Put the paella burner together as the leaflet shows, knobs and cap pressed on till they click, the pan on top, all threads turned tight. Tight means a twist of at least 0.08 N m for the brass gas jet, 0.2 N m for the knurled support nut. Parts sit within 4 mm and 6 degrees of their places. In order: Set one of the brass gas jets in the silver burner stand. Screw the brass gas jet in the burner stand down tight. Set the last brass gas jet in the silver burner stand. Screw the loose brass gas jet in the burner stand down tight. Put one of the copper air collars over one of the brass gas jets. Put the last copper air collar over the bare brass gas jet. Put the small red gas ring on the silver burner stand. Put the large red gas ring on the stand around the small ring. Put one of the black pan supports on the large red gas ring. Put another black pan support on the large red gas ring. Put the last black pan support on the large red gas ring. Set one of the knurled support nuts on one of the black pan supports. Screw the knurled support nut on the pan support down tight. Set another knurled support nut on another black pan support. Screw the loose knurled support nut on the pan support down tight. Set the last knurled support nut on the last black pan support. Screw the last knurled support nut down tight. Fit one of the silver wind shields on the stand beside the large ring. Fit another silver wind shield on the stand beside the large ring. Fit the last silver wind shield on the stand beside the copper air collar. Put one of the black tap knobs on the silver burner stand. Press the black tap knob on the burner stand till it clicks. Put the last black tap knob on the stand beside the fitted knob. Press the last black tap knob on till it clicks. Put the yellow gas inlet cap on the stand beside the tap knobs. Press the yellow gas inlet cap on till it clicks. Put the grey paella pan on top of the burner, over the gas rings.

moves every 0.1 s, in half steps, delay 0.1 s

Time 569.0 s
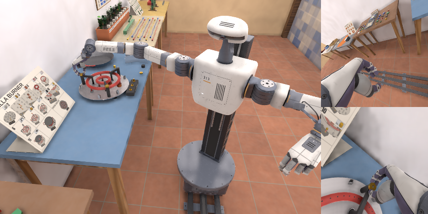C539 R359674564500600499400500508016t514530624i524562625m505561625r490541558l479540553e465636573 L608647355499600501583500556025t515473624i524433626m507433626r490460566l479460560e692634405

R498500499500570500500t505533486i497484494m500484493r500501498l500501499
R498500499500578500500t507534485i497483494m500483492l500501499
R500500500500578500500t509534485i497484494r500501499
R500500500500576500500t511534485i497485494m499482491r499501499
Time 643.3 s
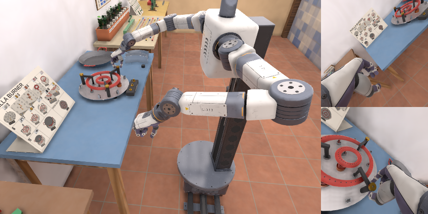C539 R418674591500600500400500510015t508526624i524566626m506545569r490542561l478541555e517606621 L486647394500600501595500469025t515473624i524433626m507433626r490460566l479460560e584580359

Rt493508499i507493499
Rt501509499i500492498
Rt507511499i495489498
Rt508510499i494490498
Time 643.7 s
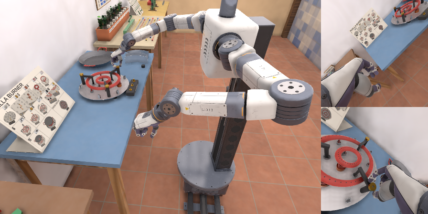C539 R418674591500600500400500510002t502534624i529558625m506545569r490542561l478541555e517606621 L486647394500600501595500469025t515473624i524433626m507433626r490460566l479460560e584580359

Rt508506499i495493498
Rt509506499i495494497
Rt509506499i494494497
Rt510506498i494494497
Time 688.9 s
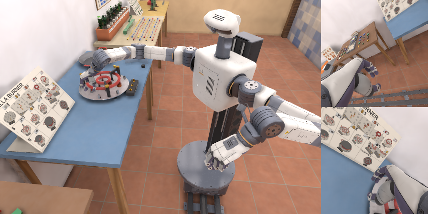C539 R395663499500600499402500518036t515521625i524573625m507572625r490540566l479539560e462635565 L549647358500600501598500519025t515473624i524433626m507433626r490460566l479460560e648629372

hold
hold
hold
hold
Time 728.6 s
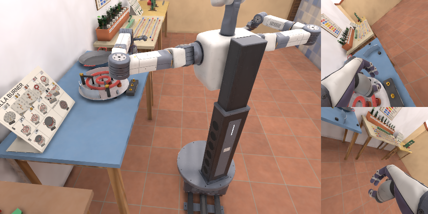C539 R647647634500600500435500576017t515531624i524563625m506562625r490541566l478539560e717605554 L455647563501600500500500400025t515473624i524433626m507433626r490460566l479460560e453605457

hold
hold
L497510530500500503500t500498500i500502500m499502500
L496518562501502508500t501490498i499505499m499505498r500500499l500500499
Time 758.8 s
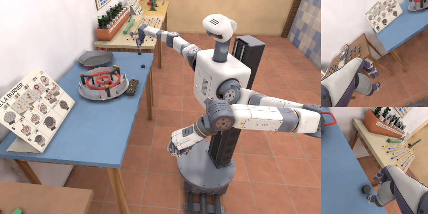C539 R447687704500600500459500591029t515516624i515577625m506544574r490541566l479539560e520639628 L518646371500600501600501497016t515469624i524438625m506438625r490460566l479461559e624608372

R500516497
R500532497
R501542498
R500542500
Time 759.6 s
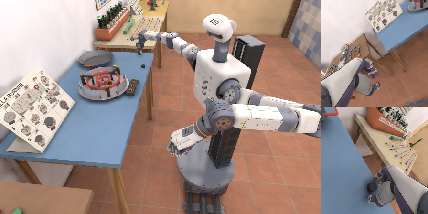C539 R447698704500600500459500591029t515516624i515577625m506544574r490541566l479539560e520641628 L518646371500600501600501497016t515469624i524438625m506438625r490460566l479461559e624608372

hold
hold
Rt500505500i500495500
hold
Rt500505500i500495500
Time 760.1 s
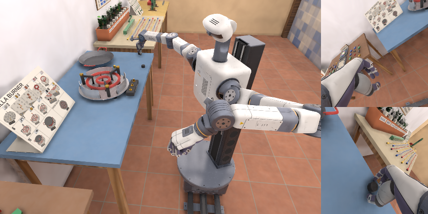C539 R447698704500600500459500591023t515520624i515573625m506543574r490541566l479539560e519641628 L518646371500600501600501497016t515469624i524438625m506438625r490460566l479461559e624608372

Rt500504500i500495500
Rt500504500i500495500
Ri500495500
Rt500504500i500495500
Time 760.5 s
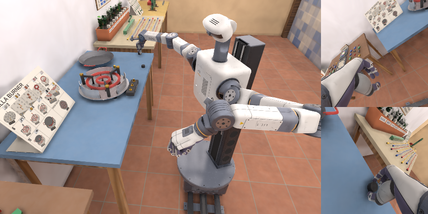C539 R447698704500600500459500591017t515524624i515568626m506543574r490541566l479539560e520641628 L518646371500600501600501497016t515469624i524438625m506438625r490460566l479461559e624608372

Rt500499500i500499500
Rt500506499i500494499m500500499r500500499l500500499
Rt501513497i502488496m500500497r500500497l500500497
Rt501518496i502483495l501500497
Rm500500497r500500497
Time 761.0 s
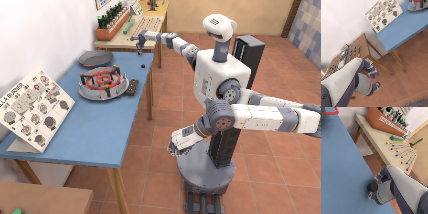C539 R447698704500600500459500591015t515525624i516566625m506544572r490541564l479539558e520641628 L518646371500600500600501497016t515469624i524438625m506438625r490460566l479461559e624608372

Rt501518495m500500497r500500497l501501497
Rm500500497
Rt501517495m500500497r500500497l500500498
Ri502483495m500500497r500500497l500500498
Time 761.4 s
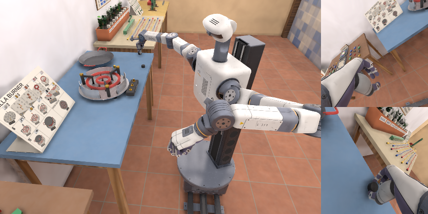C539 R447698704500600500459500591014t515526624i515566625m506544568r490541561l479540555e520641628 L518646371500600501600501497016t515469624i524438625m506438625r490460566l479461559e624608372

hold
R500496497i503483495m500500497r500501497l500501498
R500470490502496501500
R501442476502490501500
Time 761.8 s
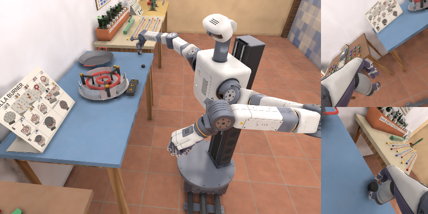C539 R447697703500600500458500591014t515526624i515566625m507544565r490541558l479540552e521640628 L518646371500600500600500497016t515469624i524438625m506438625r490460566l479461559e624608372

R502432448500480500500m500501498r499501499l500501499
R502440418498470499500e577464524
R502460401500464500500e583466520
R503478397499462502500r500501499e571478516
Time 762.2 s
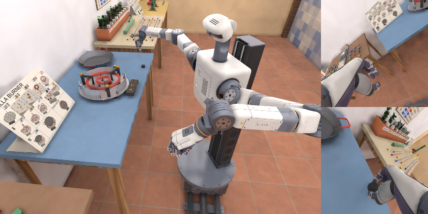C539 R447685691500600501445500583014t515526624i515566625m507545563r490542557l478542551e536633632 L518646371500600501600500497016t515469624i524438625m506438625r490460566l479461559e624608372

R501488393498460499500e561482509
R501490393498460499500e549480505
R501492393498460499500e540486503
R503490394497460500500
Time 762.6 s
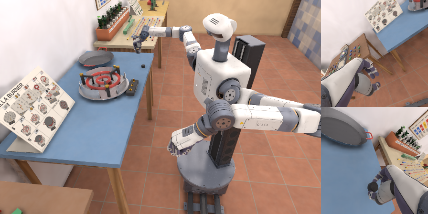C539 R447682670500600501424499565014t515526624i515566625m507545563r490543556l478542551e547629634 L518646371500600500600500497016t515469624i524438625m506438625r490460566l479461559e624608372

R500490394497460500500
R502490396497460500500
R500490394498460499500
R502490396498462499500
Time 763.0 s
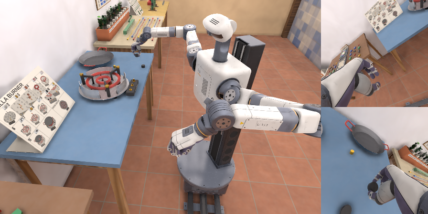C539 R447680649500600500409499542014t515526624i515566625m507545563r490543556l478542551e552627634 L518646371500600500600501497016t515469624i524438625m506438625r490460566l479461559e624608372

R501490393500462500500
R502490396499462502500
R500490397497460500500
R500490397498460499500
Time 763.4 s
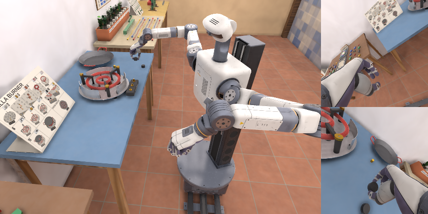C539 R447678627499600501401499516014t515526624i515566625m507545563r490543556l478542551e553627634 L518646371500600500600500497016t515469624i524438625m506438625r490460566l479461559e624608372

R502490396500460500500e484512501
R503490394500462500500e477514500
R502488396498462499500e470514500
R500488397498462499500e466512499
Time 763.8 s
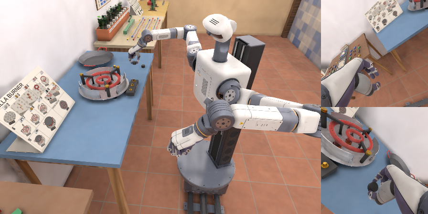C539 R447675606499600501401500488014t515526624i515566625m507545563r490543556l478542551e549630634 L518646371500600500600500497016t515469624i524438625m506438625r490460566l479461559e624608372

R500490397498460499500e461514498
R502490396500460500500e455516496
R502490396500462500500
R502490396500462500500
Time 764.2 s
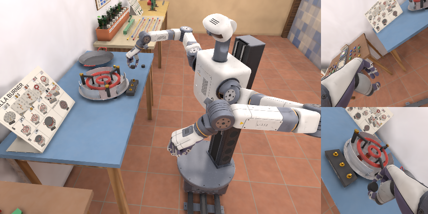C539 R446673582500600501409500459014t515526624i515566625m507545563r490543556l478542551e539632633 L518646371500600500600500497016t515469624i524438625m506438625r490460566l479461559e624608372

R503490394498462499500
R502490396497462500500
R502494396498462499500
R500500397500460500500
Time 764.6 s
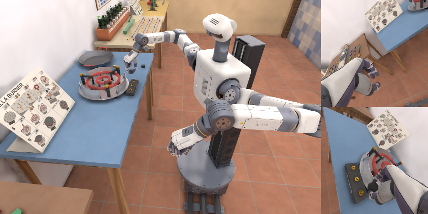C539 R446671561500600500423500436014t515526624i515566625m507545563r490543556l478542551e526636630 L518646371500600500600500497016t515469624i524438625m506438625r490460566l479461559e624608372

R501520400500462500500
R501540410499466502500
R500554437498478499500
R501556466498488499500
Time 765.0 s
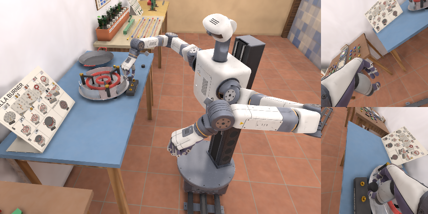C539 R446676544499600500440500420014t515526624i515566625m507545563r490543556l478542551e513641624 L518646371500600500600500497016t515469624i524438625m506438625r490460566l479461559e624608372

R501538488
R501516498
hold
hold
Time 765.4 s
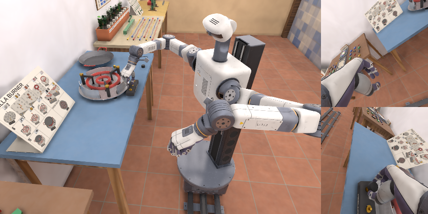C539 R446683541500600500442500419014t515526624i515566625m507545563r490543556l478542551e512642624 L518646371500600500600501497016t515469624i524438625m506438625r490460566l479461559e624608372

hold
R502502501
R502506501
R502508501502500501500
R502508501
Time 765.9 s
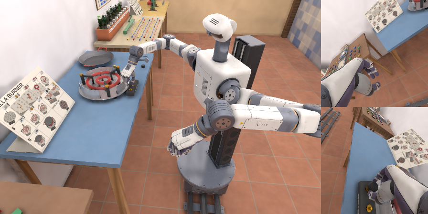C539 R447684541500600500442500419014t515526624i515566625m507545563r490543556l478542551e512642624 L518646371499600501600501497016t515469624i524438625m506438625r490460566l479461559e624608372

R500508500
R500508500
R500510500
R500510500
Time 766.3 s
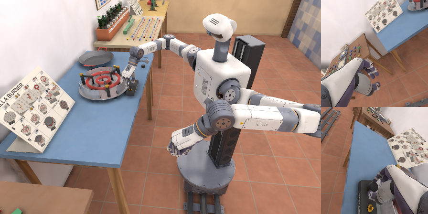C539 R447685541500600500442500419014t515526624i515566625m507545563r490543556l478542551e513642624 L518646371499600501600501497016t515469624i524438625m506438625r490460566l479461559e624608372

R500510500
R500510500
R500510500
R499510502
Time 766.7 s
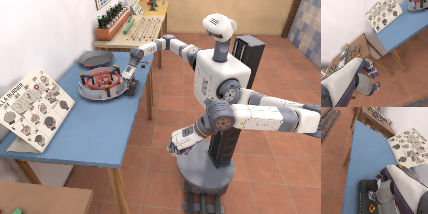C539 R447687541500600500442500419014t515526624i515566625m507545563r490543556l478542551e513643624 L518646371499600501600501497016t515469624i524438625m506438625r490460566l479461559e624608372

R499508502
R499506502
hold
hold
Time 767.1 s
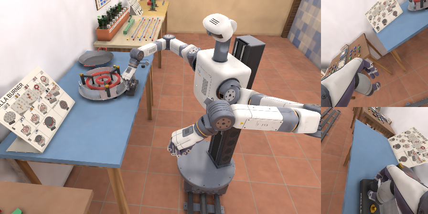C539 R447688541499600500442500419014t516526624i515566625m507545563r490543556l478542551e513643624 L518646371499600501600501497016t515469624i524438625m506438625r490460566l479461559e624608372

R499504502t502524492i504475491
R499508502t503531488i505469487
R499512502t503532488i505468486
R500516500
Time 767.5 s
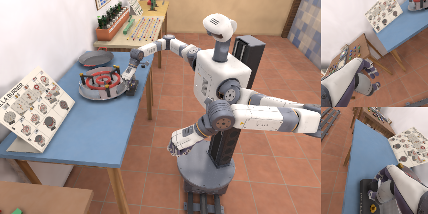C539 R447689541499600500442499419013t516527624i516566625m507545563r490543556l478542551e513643624 L518646371499600501600501497016t515469624i524438625m506438625r490460566l479461559e624608372

R499518502i505468486
R499522502
R498524503
R498528503
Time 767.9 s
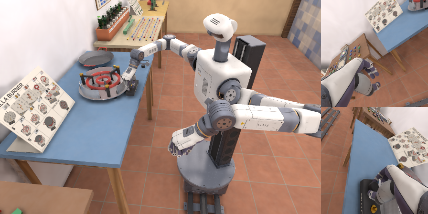C539 R448690540500600500442499418008t520531623i516563624m507545563r490543556l478542551e513643624 L519646371499600501600501497016t515469624i524438625m506438625r490460566l479461559e624608372

R491520508
R493524510t497528488
R493528510t498528488
R493532510
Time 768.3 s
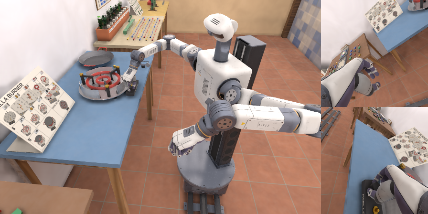C539 R447690540499600499442499419008t521531623i516563624m507545563r490543556l478542551e513643624 L519646371499600501600501497016t515469624i524438625m506438625r490460566l479461559e624608372

R493536510
R493504502500500500500
hold
R493506502
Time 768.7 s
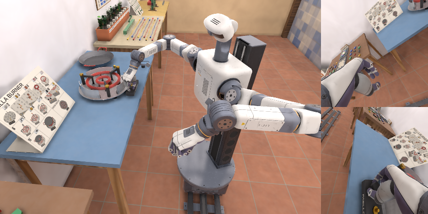C539 R447690540499600499442498418008t522530623i516562624m507545563r490543556l478542551e513643624 L518647371499600501600501497016t515469624i524438625m506438625r490460566l479461559e624608372

hold
hold
hold
R497502500
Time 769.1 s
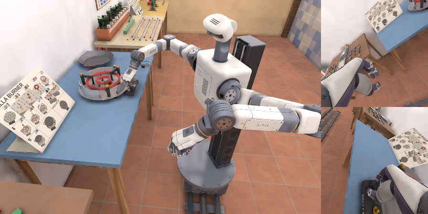C539 R447690540499600499442498419008t522530623i516562624m507545563r490543556l478542551e513643624 L518646371499600501600501497016t515469624i524438625m506438625r490460566l479461559e624608372

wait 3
Rt498518494i503483494
Rt500503499i501497499
Rt500498500i500502500
Rt500497500i500503500
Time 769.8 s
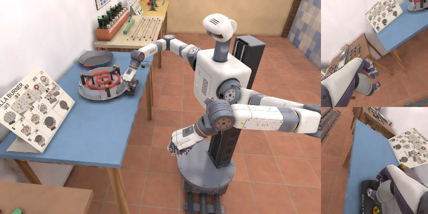C539 R447690540499600499442498419011t522528623i516564624m507545563r490543556l478542551e513643624 L518646371499600501600501497016t515469624i524438625m506438625r490460566l479461559e624608372

Rt498493500i499507500m500500502r500499501l500499501
Rt495492501i499509501m500499506r500497503l500498504
Rt492492501r500498506l500499503
Rt492493501m500500506r500500505l501499505
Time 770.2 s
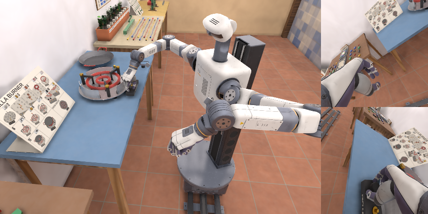C539 R447690540498600499442498419021t519522624i515572625m507544568r490540559l478540554e513643624 L518646371499600501600501497016t515469624i524438625m506438625r490460566l479461559e624608372

Rt493495501m500500506r500500503l501499504
Rt494496501i500499500r500500502l501499504
Ri500499500r500500502l500500502
Rt497498500r500500502l500500502
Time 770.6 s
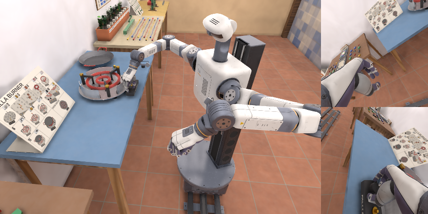C539 R447690540499600499442499419025t512518625i515573625m507543573r490540564l479539559e513643624 L518646371499600501600501497016t515469624i524438625m506438625r490460566l479461559e624608372

Rt498499500m500500501r500500502
R500504503t499500500r500500502
R498494506
R496480509500500497500t500501500
R496470509t502501500
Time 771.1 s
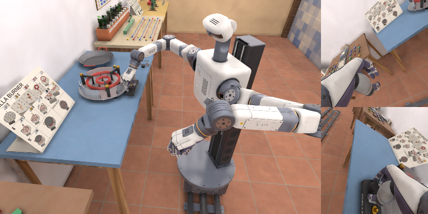C539 R446688541500600499442499419024t512519625i515573625m507543574r490540566l479539560e513643624 L518646371500600500600500497016t515469624i524438625m506438625r490460566l479461559e624608372

R498468506501500498500t503502500
R499480504
R499492502
hold
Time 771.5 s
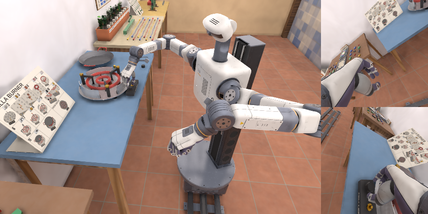C539 R446684542500600500442500419023t515520625i515573625m507543574r490540566l479539560e513642624 L518646371500600501600501497016t515469624i524438625m506438625r490460566l479461559e624608372

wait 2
Rt500506500i500495500
hold
Rt500506500i500495500
Rt500505500i500495500
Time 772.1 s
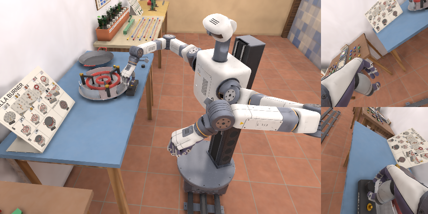C539 R446684542500600500442500419016t515525625i515569625m507543574r490540566l479539560e513642624 L518646371500600501600501497016t515469624i524438625m506438625r490460566l479461559e624608372

Rt500505500i500495500
Rt500505500i500495500
Rt500505500i500495500
Rt500505500i501495500
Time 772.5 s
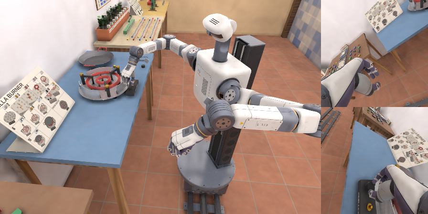C539 R446684542500600500442500419006t515532625i515563626m507543574r490540566l479539560e513642624 L518646371500600501600501497016t515469624i524438625m506438625r490460566l479461559e624608372

Rt500505500i501494500
R500500500t500504499i500496499
Rt501506497i501492497m500500499r500500499l500500499
Rm500500498r500500498l500500498
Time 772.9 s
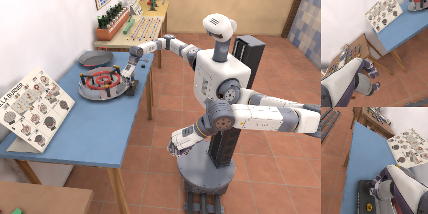C539 R446684542500600500442500419000t515537624i516560625m507543574r490540566l479539560e513642624 L518646371500600501600501497016t515469624i524438625m506438625r490460566l479461559e624608372

Rm500500497
Rt500502500r500500498l501501498
Rt500502500i501497500m500500498r500500498
Rt500498501i500502501m500500502r500500502l500500502
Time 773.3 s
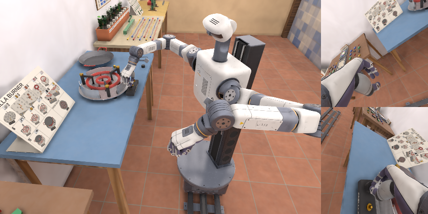C539 R446684542500600500442500419000t516540623i517554624m507543572r490540564l479539558e513642624 L518646371499600501600501497016t515469624i524438625m506438625r490460566l479461559e624608372

Rt501511496i502489496m500500501r500500501l500500501
Rt500501500i500499500m500500503r500500502l500499502
Rt501512495i502488495m500500499r500500499l500500499
R501498498t499496502i499504502m500500502r500500501l500500501
R501494496t499498501i499502501m499500500l501500500
R501492496m500500498r500500499l500500499
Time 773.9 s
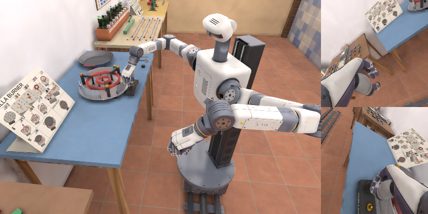C539 R446683542500600500442500419000t515540623i516555625m506543574r490540565l479539559e512642624 L518646371500600500600501497016t515469624i524438625m506438625r490460566l479461559e624608372

Rt500498501i500502501m500500501r500500501l500500501
Ri500502501l500500501
Rt500498501
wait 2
R500504500
R500508500
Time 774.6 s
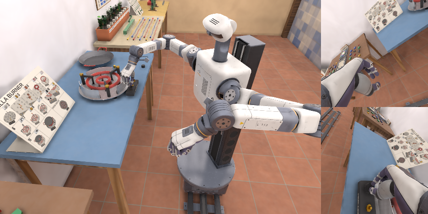C539 R446683541500600500442500419000t515537625i516557626m506543575r490540566l479539560e512642624 L518646371500600501600501497016t515469624i524438625m506438625r490460566l479461559e624608372

R500510500
R500510500
R502514501
R502518501
